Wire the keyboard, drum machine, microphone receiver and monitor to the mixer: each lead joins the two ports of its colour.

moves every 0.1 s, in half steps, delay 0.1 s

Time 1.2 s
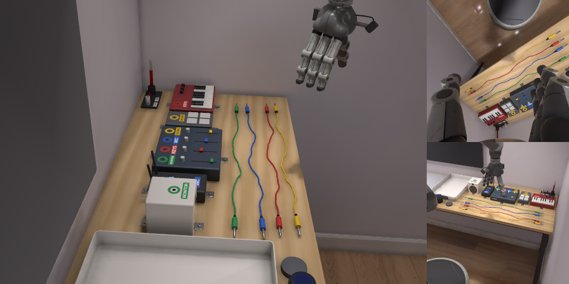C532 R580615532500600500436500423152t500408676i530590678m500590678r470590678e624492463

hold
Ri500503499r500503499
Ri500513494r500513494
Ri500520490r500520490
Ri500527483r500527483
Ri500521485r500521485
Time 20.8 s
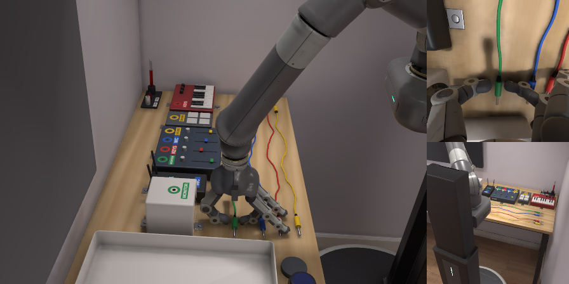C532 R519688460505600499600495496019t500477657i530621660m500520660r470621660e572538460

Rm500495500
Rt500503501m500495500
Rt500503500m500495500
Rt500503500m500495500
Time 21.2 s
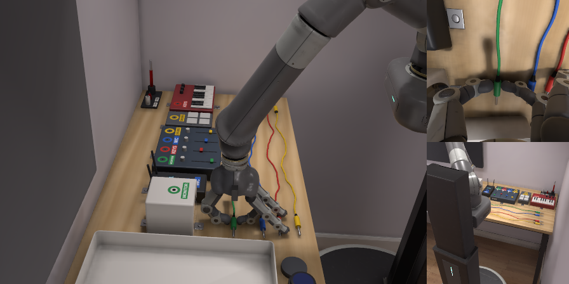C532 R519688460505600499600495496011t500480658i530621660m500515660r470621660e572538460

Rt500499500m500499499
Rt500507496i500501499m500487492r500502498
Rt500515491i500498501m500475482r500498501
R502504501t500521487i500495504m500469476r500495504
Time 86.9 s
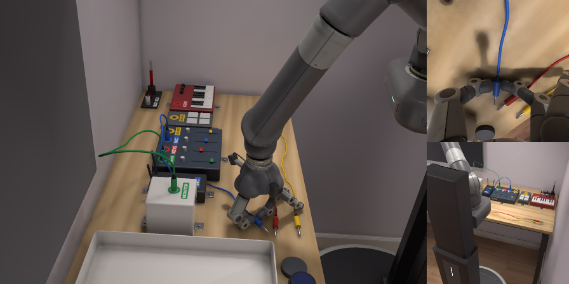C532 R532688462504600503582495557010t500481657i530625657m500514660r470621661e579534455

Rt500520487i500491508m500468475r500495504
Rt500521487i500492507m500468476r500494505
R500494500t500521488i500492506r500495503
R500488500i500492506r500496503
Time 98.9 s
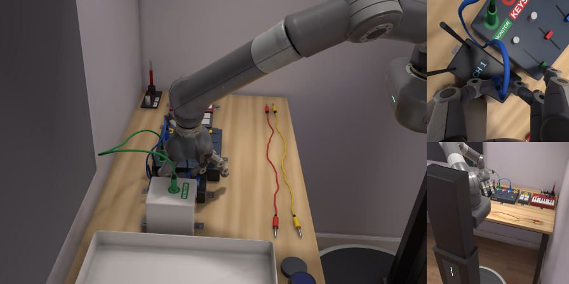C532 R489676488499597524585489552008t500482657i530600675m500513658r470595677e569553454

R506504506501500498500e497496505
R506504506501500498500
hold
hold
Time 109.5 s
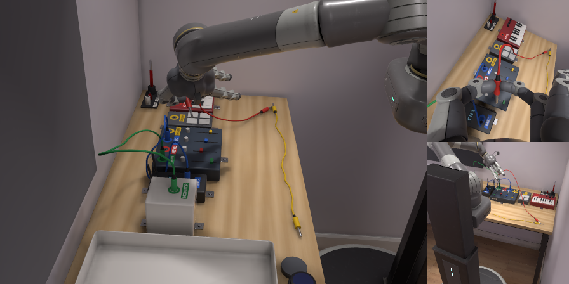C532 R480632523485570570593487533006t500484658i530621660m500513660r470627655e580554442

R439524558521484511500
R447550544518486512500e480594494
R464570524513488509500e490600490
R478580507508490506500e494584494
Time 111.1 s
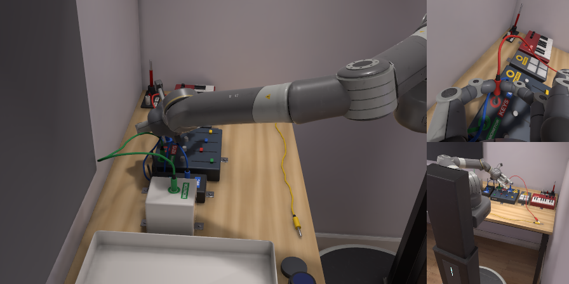C532 R467660529471558576590490542006t500484658i530621660m500513660r470627655e574588443

hold
R497516505
R495530509499498497500
R496530507
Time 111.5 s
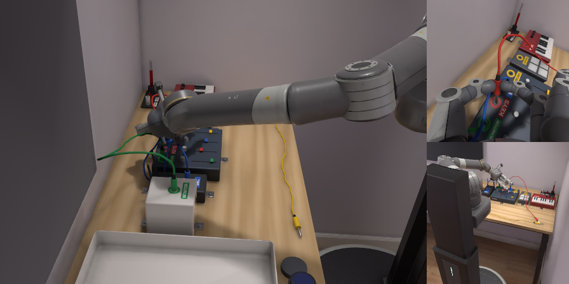C532 R466664529471559576590489542006t500484658i530621660m500513660r470627655e573589444

R497520505
R500516504
R499514502
R500512500
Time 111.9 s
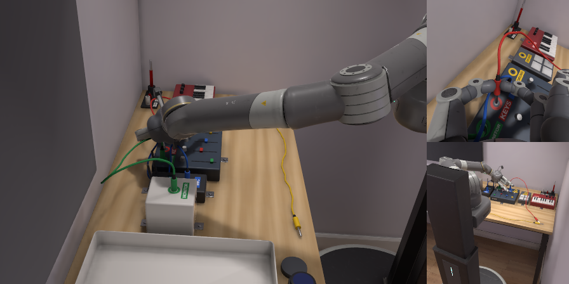C532 R466667530471559576590489543006t500484658i530621660m500513660r470627655e572592445

R501512498
R502506496
R502502492
R505498487496500498500
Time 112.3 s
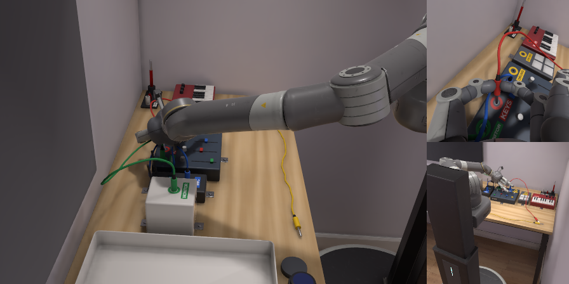C532 R466668529472559575590489543006t500484658i530621660m500513660r470627655e573592445

R507496483490500497500
R509494482482502495500
R510494481474504493500
R511496479468502492500
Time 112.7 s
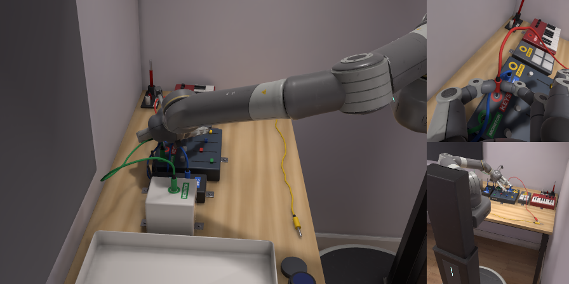C532 R468667525476571566590492543006t500484657i530621660m500514660r470627655e571582446

R512498482465502493500
R512502486465502493500
R510506490467502494500
R506510494470500493500
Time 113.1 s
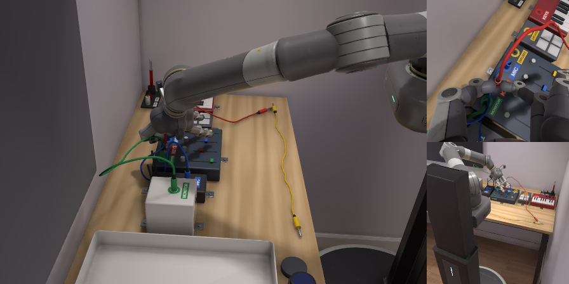C532 R471668522480586546590498543006t500484658i530621660m500514660r470627655e566564454

R503514499472500492500
R502516501482500495500
R500514500
R499510497498500499500
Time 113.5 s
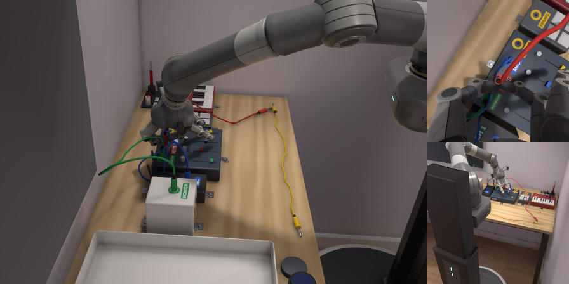C532 R471670522482591537590500543006t500484657i530621660m500514660r470627655e562559461

hold
hold
hold
hold
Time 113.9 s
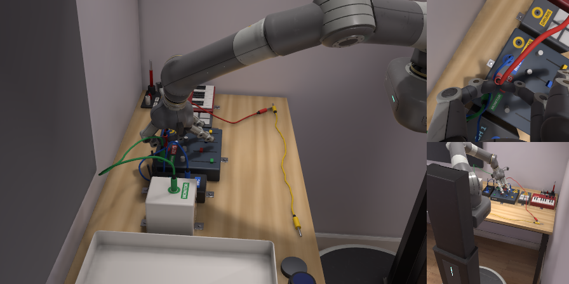C532 R471670522483592536590500543006t500484657i530621660m500514660r470627655e562559462

hold
R500502500t500499500i500505496m500496497r500498502
Rt500490500m500509499
Rt500488500m500511499
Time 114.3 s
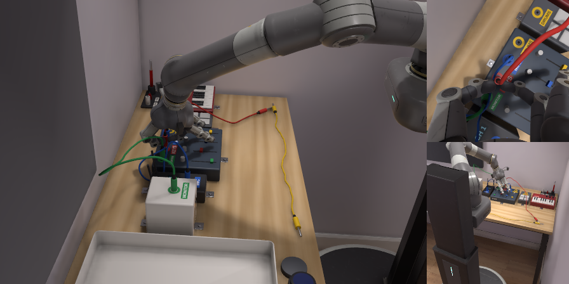C532 R471671522483592536590500543009t500483657i530624658m500515659r470625656e562559462

Rt500488501i500501499
Rt500491502m500503501
hold
Rm500498500
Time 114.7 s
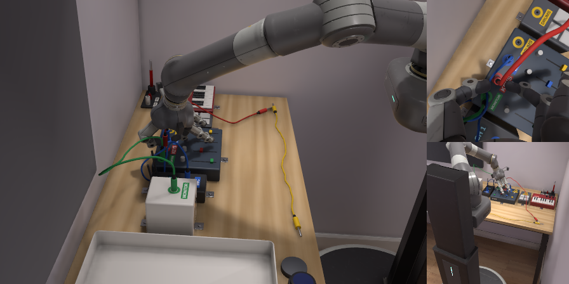C532 R471671522483592536590500543027t500473657i530625657m500523660r470625657e562559462

R498500499497500496500m500499500
R497500501492502489500t500498502m500499500
R494498506488504484500
R495498509485504481500t500499502
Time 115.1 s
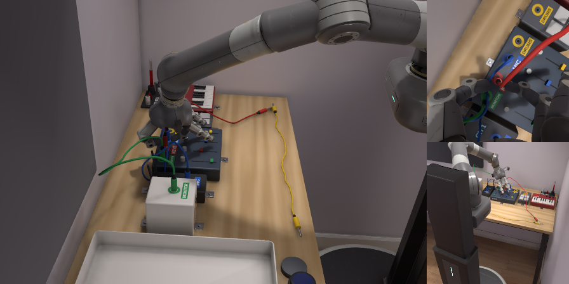C532 R471670522490594531591496542026t500472658i530625657m500522660r470625657e559558467

R495496509486502484500t500500502
R495496509488502484500t500501502
R498496508t500501501
R500500504497500496500t500501500
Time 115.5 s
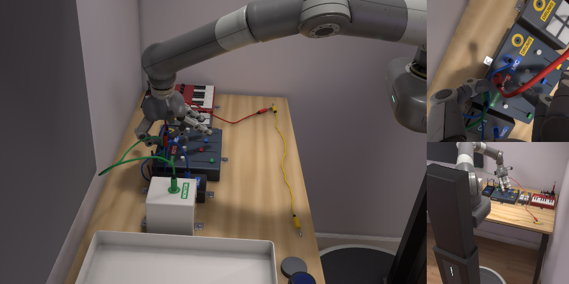C532 R470670524500597524591490541025t500473659i530625657m500522660r470625657e554559477

Rt500501500
Rt500502500
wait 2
Rt500501499
Rt500505499m500495500
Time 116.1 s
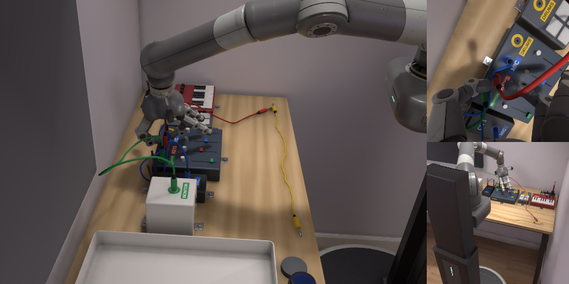C532 R471669524501597523591490541023t500476659i530625657m500522660r470625657e554559478

hold
Rm500495500
Rt500504500m500495500
Rm500495500
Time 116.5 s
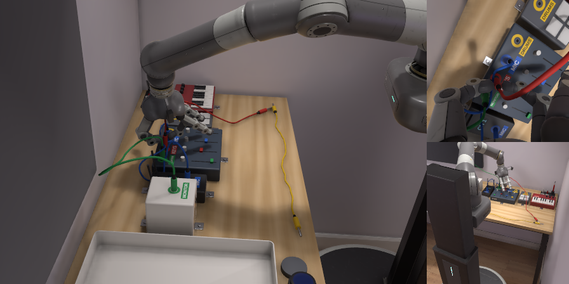C532 R471669524501597523591490541013t500480658i530625657m500517660r470625657e554559478

Rt500504500m500500499
Rt500505499m500501500
Rt500506496i500498502m500490495r500499501
Rt500513491i500495504m500476486r500496503
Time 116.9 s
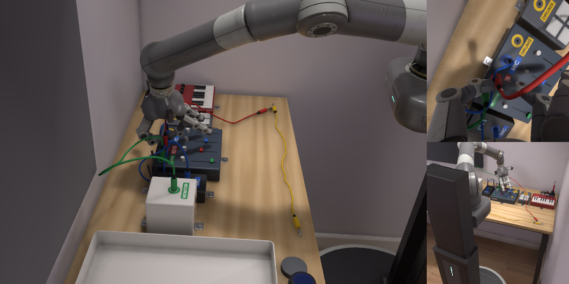C532 R470670524501597523591490541009t500482658i530624658m500515660r470624658e554559478

Rt500520485i500493506m500466475r500492506
R502500501t500521485i500493506m500466475r500493506
R504504502t500522485i500492506r500492506
R506510501i500492506r500492506
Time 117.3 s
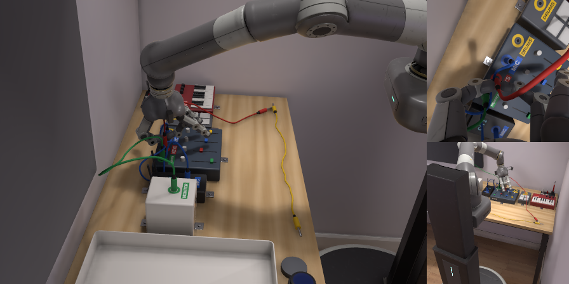C532 R470670524500597523591490541007t500483658i530616664m500514659r470616664e554559477

R508514502i500492506r500492506
R508518502i500492505r500492505
R508522502
R511526501501500494500
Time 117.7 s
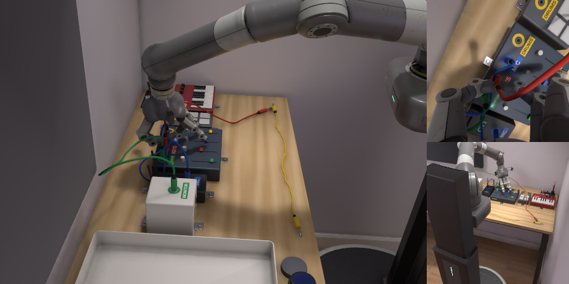C532 R471671524499597523591491541007t500483657i530606671m500514659r470605671e554560477

R511530501502502492500i500496502r500495503
R511532501502502492500i500495503r500494503
R512532502
R512532502i500496502m500466476
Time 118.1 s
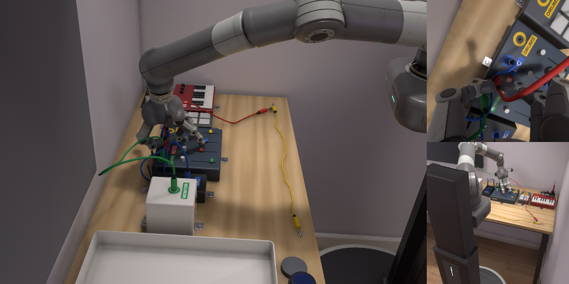C532 R470673524502597524591489540008t500483657i530601674m500514659r470599675e553563478

R512532502i500498501r500497501
R512528502
R511518501t500522487i500498500r500497501
R509512500
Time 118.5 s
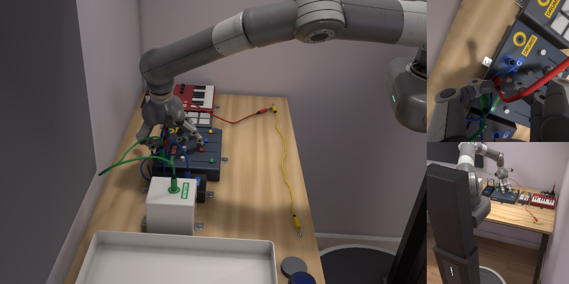C532 R471673524502597523591489540008t500482656i530598675m500513659r470596676e553563478

R509510500i500498501
Ri500498501
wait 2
R504506500t500521487m500468477r500501500
R502502501t500513492i500510495m500479486r500510495
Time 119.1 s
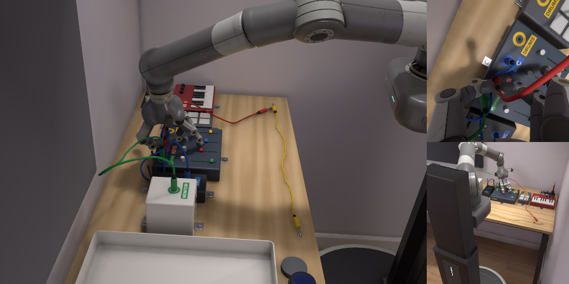C532 R471673524502597523591488540008t500482657i530595676m500513659r470595676e553563478

R500500500t500500499i500520489m500498497r500520489
Rt500492502i500521487m500510501r500521487
Rt500491502i500516489m500512501r500516489
Rt500491502i500511491m500512502r500511491
